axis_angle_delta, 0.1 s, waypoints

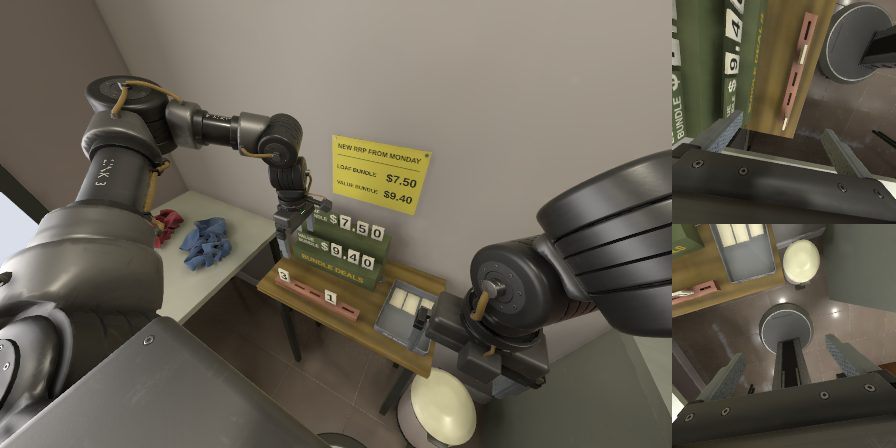R 313 -50 312, 0 0 -100, 0 -100 0, 110. L 467 358 239, 0 -1 -100, -100 -5 0, 110. Base. Camera 124 42 684, 66 38 -65, 50 -87 0

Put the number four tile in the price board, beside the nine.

done
